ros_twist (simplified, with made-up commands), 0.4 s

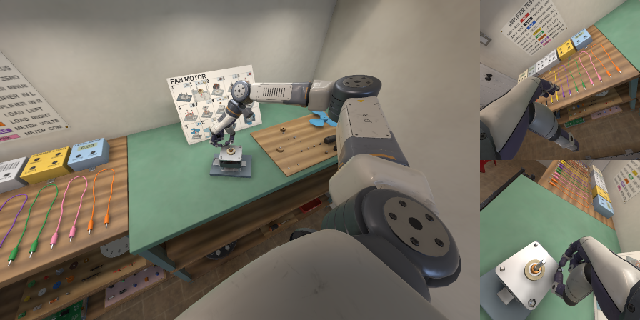R 557 -287 83, -11 -1 -99, 36 93 -5, 4, tips 18 33 106, 18 59 108, 7 44 65, -10 41 58, -22 41 52. L 380 400 304, 0 0 -100, -100 0 0, 96, tips 15 12 123, 21 -106 124, 4 -106 125, -13 -107 122, -28 -104 102. Base. Camera 114 -48 529, 55 -40 -73, -59 -81 0

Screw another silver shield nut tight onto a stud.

right_twist: {linear: {x: -0.006, y: 0.004, z: -0.004}, angular: {x: 0.23, y: 0.00, z: 2.13}}
right_gripper: {position: 0.004}
right_thumb: {thumb_x: 0.000, thumb_y: 0.000, thumb_z: 0.000}
right_index: {index_x: 0.000, index_y: 0.002, index_z: 0.000}
right_middle: {middle_x: -0.001, middle_y: 0.000, middle_z: 0.010}
right_ring: {ring_x: 0.000, ring_y: -0.001, ring_z: 0.009}
right_little: {little_x: 0.000, little_y: -0.001, little_z: 0.007}
left_twist: {linear: {x: 0.000, y: 0.000, z: 0.000}, angular: {x: 0.00, y: 0.00, z: 0.00}}
left_gripper: {position: 0.096}
left_thumb: {thumb_x: 0.000, thumb_y: 0.000, thumb_z: 0.000}
left_index: {index_x: 0.000, index_y: 0.000, index_z: 0.000}
left_middle: {middle_x: 0.000, middle_y: 0.000, middle_z: 0.000}
left_ring: {ring_x: 0.000, ring_y: 0.000, ring_z: 0.000}
left_little: {little_x: 0.000, little_y: 0.000, little_z: 0.000}
cmd_vel: {linear: {x: 0.000, y: 0.000}, angular: {z: 0.000}}
